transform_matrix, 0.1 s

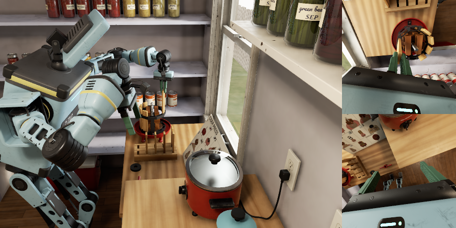R 443 -234 490, 26 0 -97, 0 -100 0, 110. L 475 477 322, -1 -1 -100, -99 15 1, 9. Base. Camera 638 -1146 1004, -6 89 -46, 100 8 1
right matrix: 0.966 0.001 0.259 0.443 0.002 -1.000 0.000 -0.234 0.259 0.000 -0.966 0.490; gripper: 0.110
left matrix: -0.148 -0.989 -0.007 0.475 -0.989 0.148 -0.008 0.477 0.009 0.005 -1.000 0.322; gripper: 0.009
base: 0.000 0.000 0.000

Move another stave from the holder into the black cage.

right matrix: 0.966 0.001 0.258 0.443 0.001 -1.000 0.000 -0.234 0.258 0.000 -0.966 0.490
left matrix: -0.148 -0.989 -0.007 0.476 -0.989 0.148 -0.007 0.477 0.008 0.006 -1.000 0.321; gripper: 0.000
